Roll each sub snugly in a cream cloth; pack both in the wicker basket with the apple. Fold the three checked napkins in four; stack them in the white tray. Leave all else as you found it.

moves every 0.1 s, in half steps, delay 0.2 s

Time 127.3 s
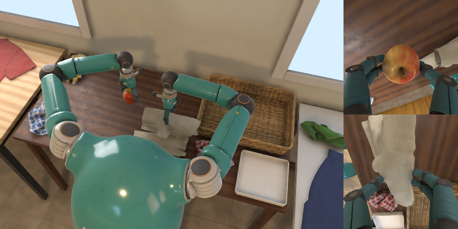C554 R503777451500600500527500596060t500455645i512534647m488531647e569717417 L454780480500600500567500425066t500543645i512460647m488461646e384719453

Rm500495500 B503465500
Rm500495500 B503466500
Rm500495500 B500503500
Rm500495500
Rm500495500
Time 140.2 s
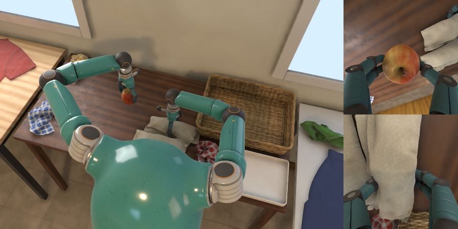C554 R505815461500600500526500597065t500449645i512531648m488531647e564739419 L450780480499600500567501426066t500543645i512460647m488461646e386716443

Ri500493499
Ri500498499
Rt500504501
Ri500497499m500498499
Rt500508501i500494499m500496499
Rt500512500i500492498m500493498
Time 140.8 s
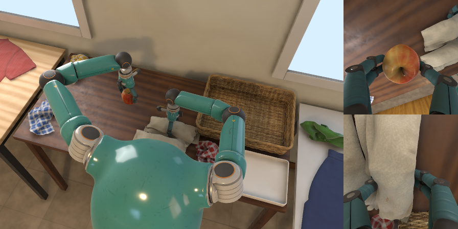C554 R505815461500600500526500597065t500448645i512530647m488530647e564739419 L450780480499600500567501426066t500543645i512460647m488461646e386716443

hold
hold
R500496500
R500488502
R498478502
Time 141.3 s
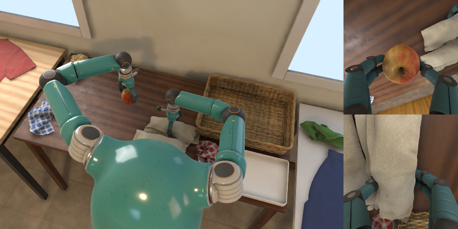C554 R505815461500600500526500597064t500449645i512530647m488531647e564739419 L450780480499600500567501426066t500543645i512460647m488461646e386716443

R498472502
R498470502
R500470502
R500470502
R498470502
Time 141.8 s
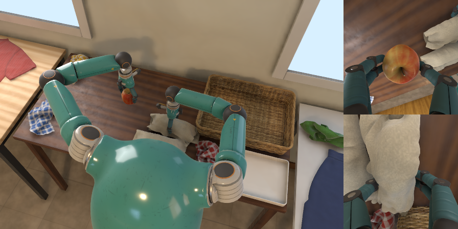C554 R505810461500600500526500597064t500450645i512530647m488531647e565737419 L450780480499600500567501426066t500543645i512460647m488461646e386716443

R498470502e501476504
R500472502
R500476502
R500484502
R500490502
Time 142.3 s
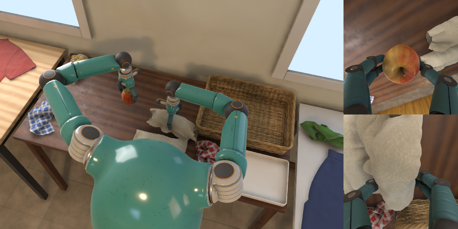C554 R505802462500600500526500597063t500450645i512529647m488531647e566731420 L450780480499600500567501426066t500543645i512460647m488461646e386716443

R500496500
hold
hold
hold
R494500501499500496500 L496498499
R487498505499500494500 L487498498
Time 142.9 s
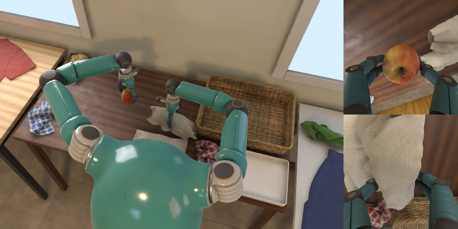C554 R505800462500600500526500597063t500450645i512529647m488531647e566730420 L450780480499600500567501426066t500543645i512460647m488461646e386716443

R479496508498498490500 L479500498
R475496509498498488500 L475500499
R471496510497500486500 L473498499
R472494512497500486500 L471498500
R472494512497500486500 L473500497
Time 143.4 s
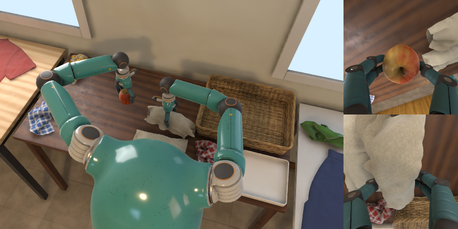C554 R501799464506600498525500597063t500450645i512529647m488531647e558729422 L446780480499600500567501426066t500543645i512460647m488461646e383716441

R473496509497500486500 L473500497
R479496508498500488500 L479498498
R485496505498500492500 L484498501
R493498504499500496500
R498498500 L498498500
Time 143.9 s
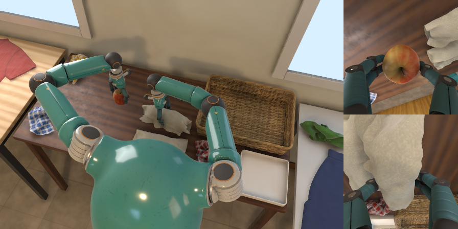C554 R494798466518598495525500597063t500450645i512529647m488531647e541728423 L439780479499600500567501426066t500543645i512460647m488461646e378714437

hold
hold
R500500500
hold
R500494500
R500478500500500498500
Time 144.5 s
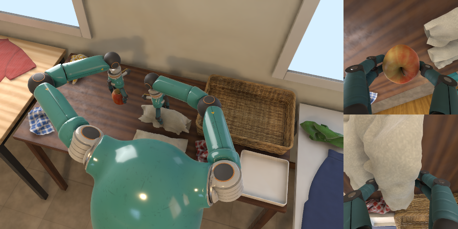C554 R493798466520598495525500597063t500450645i512529647m488531647e539728423 L438780480499600500567501426066t500543645i512460647m488461646e378714437

R500458502
R501438504497500496500
R503430505
R501434506499500496500e492456502
R505444505499500494500
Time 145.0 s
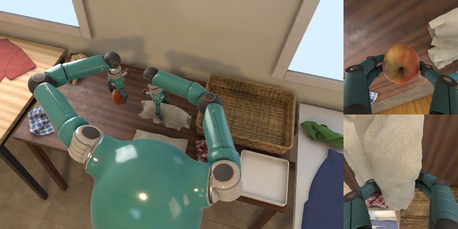C554 R493788467522597494525501597063t500450645i512529647m488531647e539724424 L438780480499600500567501426066t500543645i512460647m488461646e378714437

R505458507499500494500
R514474507501500496500
R530482508504500497500
R549484509504502497500
R567486509504502497500
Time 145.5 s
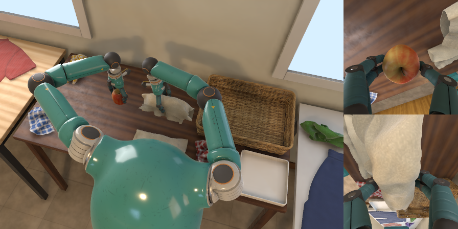C554 R496776469526596494525499597063t500450645i512529647m488531647e537716424 L438780480499600500567501426066t500543645i512460647m488461646e378714437

R581488508504500497500
R591490508504500497500
R600492509504500497500e582486490
R604492510504500497500e581484486
R606492510503500495500e578488481
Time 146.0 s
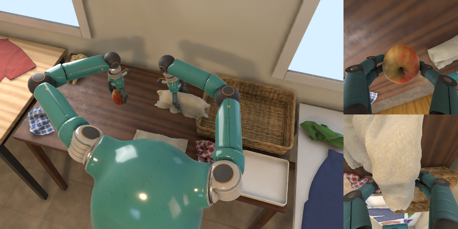C554 R516773471528596498526495596063t500450645i512529647m488531647e554713424 L438780480499600500567501426066t500543645i512460647m488461646e378714437

R604494510503500495500e573492477
R600496511504500497500e566494475
R594500510504500497500e559496476
R590498513505500497500e554496475
R592502512505500497500e552500473
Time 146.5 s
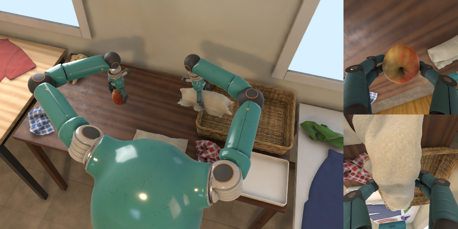C554 R544772474530595501526491596062t500450645i512529647m488531647e575711419 L438780480499600500567501426066t500543645i512460647m488461646e378714437

R594502514505500497500e549498472
R598502513507500496500e547498470
R598506513508500498500e547502470
R599504515508500498500e541502471
R597510516506500499500e534506475
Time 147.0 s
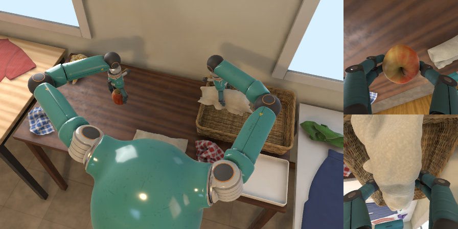C554 R567772477533594506525485596062t500450645i512529647m488531647e588710411 L438780480499600500567501426066t500543645i512460647m488461646e378714437

R593506516507500496500
R587508516507500496500
R578510515506500499500
R568512513506500499500
R555512512507500496500
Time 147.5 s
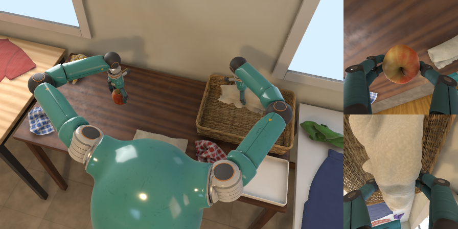C554 R592774482534593512525478594062t500450645i512529647m488531647e597712405 L438780480499600500567501426066t500543645i512460647m488461646e378714437

R543516512507500496500
R531526512506500499500
R523538512504500499500
R518556511
R516566509504500499500e491532508
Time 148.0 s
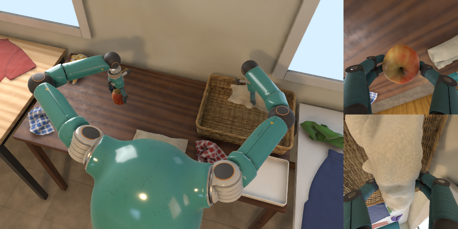C554 R607780486535592518525472593062t500450645i512529647m488531647e600715402 L438780480499600500567501426066t500543645i512460647m488461646e378714437

R511572506e493532505
R509564504504498499500
R504556501
R500542500 L500496500500500498500
R499538496
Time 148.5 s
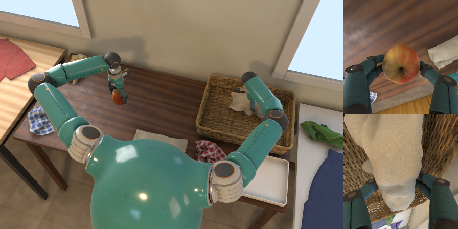C554 R611796488536591520524470592062t500450645i512529647m488531647e598724404 L438780480499600500567501426066t500543645i512460647m488461646e378714437

R498536492
R496532491498500500500 L500500500
R495528487
R495524485
R497520482
